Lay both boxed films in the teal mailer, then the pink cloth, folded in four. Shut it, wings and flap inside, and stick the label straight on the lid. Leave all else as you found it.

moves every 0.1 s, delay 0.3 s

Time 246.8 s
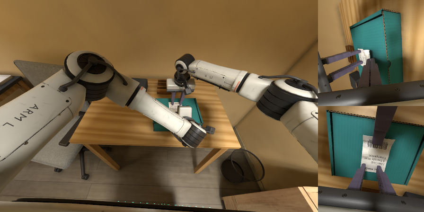C548 R526623362500599514400500499035e576549298 L525620342499564577500577436000e464536303 E503549

R499499497 L500499495
R499494492 L500500489
R500493481 L500499482
R501498472e520496496 L497497478
R501506478 L481493482
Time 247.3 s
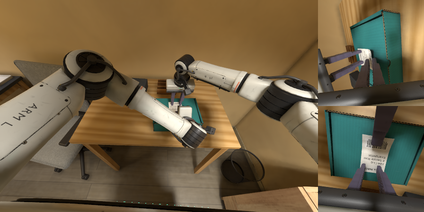C549 R525622361500599514400500499035e578548297 L525619340500564577500577436009e464535303 E503549

R500510491 L462489490499499500500
L448488500496499500500
R499504500 L443488506493500500540
L442488511491500501540e436471500
L442488515489499501540e434470492
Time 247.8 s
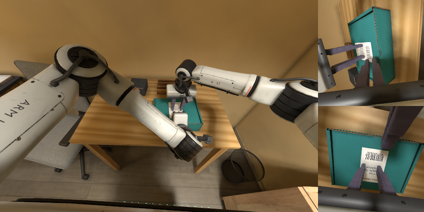C548 R525623352500599515400500499035e584549296 L514615331500565576501576435009e452530306 E503549

L443488517488499500540e431474485
L444489516488500500540e432477478
L448490515488500500540
L455491513490499500540
L465492511493499500536
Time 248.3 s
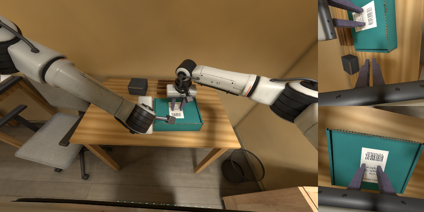C548 R525623352500599514400500499035e584549296 L483609338500578563501563422009e415516300 E503549

R499503499 L475495508494500501500
R499498497 L487497505e487502493
R499493492 L496499502e496504499
R500493481
R501498472
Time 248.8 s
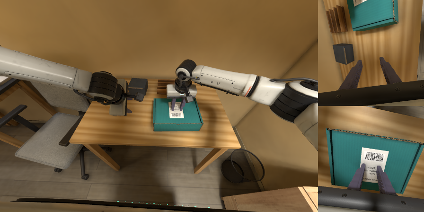C548 R525623352500599514400500499035e584548296 L463604344500587550500550413075e398513290 E503549

R501506479
R500510492
R500508498
R500501500
R500491500
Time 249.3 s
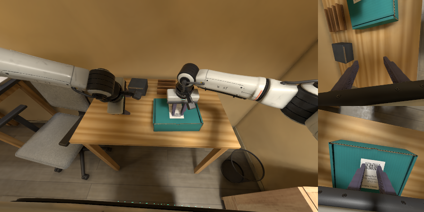C548 R525623342500599514400500499035e589549294 L463604344500587550500550413077e398513291 E503549

R502479499
R512465499
R523459499500500500540
R535463499499500500540
R544471498499500500540
